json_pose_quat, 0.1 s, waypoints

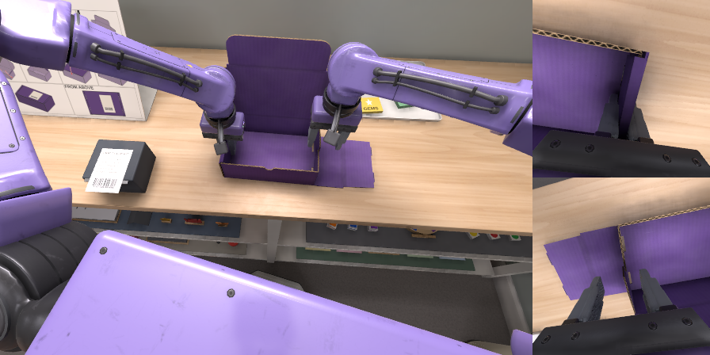R 491 -14 952, 0 2 -100, -18 98 2, 56. L 446 223 884, 0 0 -100, -19 98 0, 13. Base. Head 17 63. Camera 110 19 1460, 43 13 -89, 29 -96 0
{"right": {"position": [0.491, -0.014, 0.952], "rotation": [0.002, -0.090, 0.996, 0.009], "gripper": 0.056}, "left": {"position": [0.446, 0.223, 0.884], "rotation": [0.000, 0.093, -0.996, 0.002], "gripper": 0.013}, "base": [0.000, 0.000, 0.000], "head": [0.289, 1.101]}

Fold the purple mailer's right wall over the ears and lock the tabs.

{"right": {"position": [0.508, -0.103, 0.962], "rotation": [-0.005, -0.090, 0.995, 0.043]}, "left": {"rotation": [-0.001, 0.093, -0.996, 0.010], "gripper": 0.000}, "head": [0.288, 1.095]}
